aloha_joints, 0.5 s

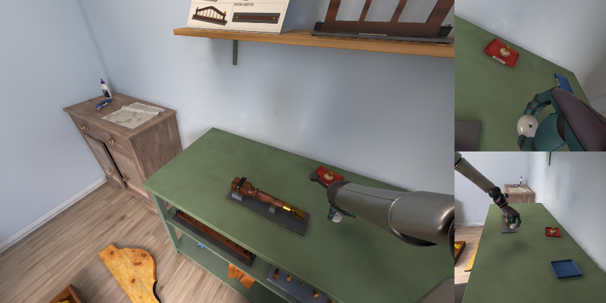R joints -1 21 12 112 -62 31 91, 542 29 102, 1 0 -100, 87 -50 1, 35, tips 15 20 125, 24 68 125, 6 72 125, -10 42 56, -22 42 51. Torso joints 658. Base. Camera 17 196 705, 68 38 -63, 49 -87 0
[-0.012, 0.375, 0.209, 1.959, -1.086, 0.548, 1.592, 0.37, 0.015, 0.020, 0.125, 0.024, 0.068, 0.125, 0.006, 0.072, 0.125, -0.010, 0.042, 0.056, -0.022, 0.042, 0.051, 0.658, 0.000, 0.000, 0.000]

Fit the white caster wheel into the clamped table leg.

[-0.180, 0.394, 0.198, 2.062, -1.240, 0.548, 1.857, 0.22, 0.015, 0.035, 0.122, 0.023, 0.063, 0.124, 0.006, 0.064, 0.123, -0.010, 0.041, 0.057, -0.022, 0.042, 0.051, 0.658, 0.000, 0.000, -0.001]
